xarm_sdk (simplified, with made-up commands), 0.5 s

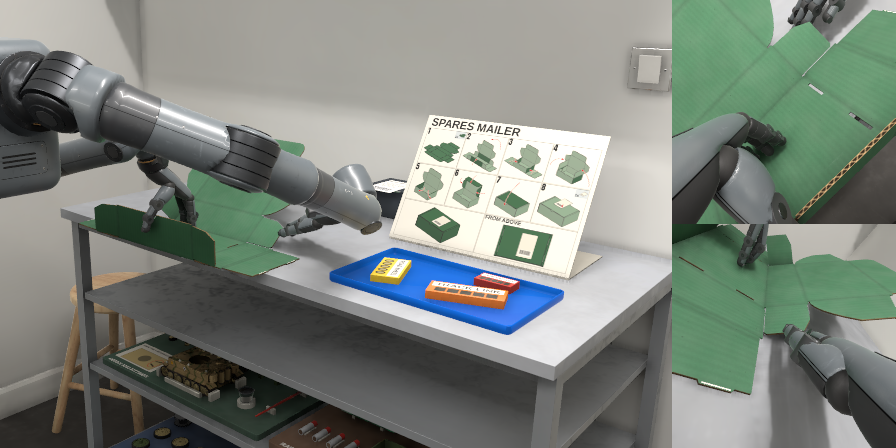R 600 -278 790, 3 10 -99, 32 94 11, 28, tips 58 103 74, 33 143 96, 6 153 102, -22 146 95. L 435 -16 836, -29 3 -96, -95 11 29, 96, tips 18 9 122, 29 -106 123, 6 -106 125, -18 -107 121. Base. Camera -570 -1277 1307, 75 60 -28, 63 -78 2
right.set_servo_cartesian([599.8, -278.0, 789.6, 173.9, 0.0, 161.1])
right.set_gripper_position(252)
right.move_thumb(58.2, 103.1, 73.7)
right.move_index(33.4, 143.0, 96.1)
right.move_middle(5.6, 153.0, 101.8)
right.move_ring(-22.1, 146.1, 95.2)
left.set_servo_cartesian([435.1, -15.7, 836.1, 163.2, -0.2, -96.6])
left.set_gripper_position(850)
left.move_thumb(18.2, 8.7, 121.9)
left.move_index(29.1, -106.0, 123.5)
left.move_middle(5.6, -106.3, 124.8)
left.move_ring(-18.0, -107.4, 121.1)
base.move(0.0, 0.0, 0.0)

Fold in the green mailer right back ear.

right.set_servo_cartesian([544.4, -253.4, 821.3, 173.7, 0.8, 177.9])
right.set_gripper_position(250)
right.move_thumb(59.1, 103.4, 73.8)
right.move_ring(-22.0, 146.3, 95.2)
left.set_servo_cartesian([433.4, -14.5, 829.1, 161.3, -0.1, -96.3])
left.move_thumb(17.2, 8.4, 121.9)
left.move_index(28.8, -105.9, 123.5)
left.move_middle(5.6, -109.6, 124.7)
left.move_ring(-17.6, -107.4, 121.1)
base.move(0.1, 0.0, 0.0)
